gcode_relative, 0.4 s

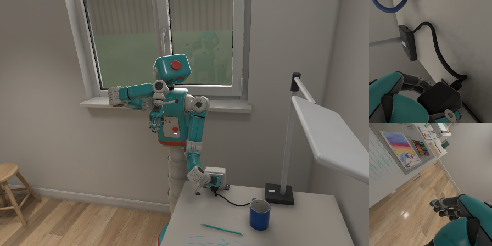R 299 29 375, 0 0 -100, 100 0 0, 63, tips 10 -8 81, 14 69 82, 3 70 83, -8 70 80, -19 69 68. L 237 244 53, -66 -11 -74, 7 -99 8, 28, tips 21 -10 81, 14 -49 83, 2 -46 82, -7 -28 37, -14 -28 34. Camera 1226 393 827, -88 -24 -41, -24 97 -6

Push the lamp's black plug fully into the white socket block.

T1 G91 G1 X0.3 Y0.2 Z-0.1
T2 G91 G1 X-2.0 Y3.6 Z1.3 A0.2 B0.2 C0.1 S12.9
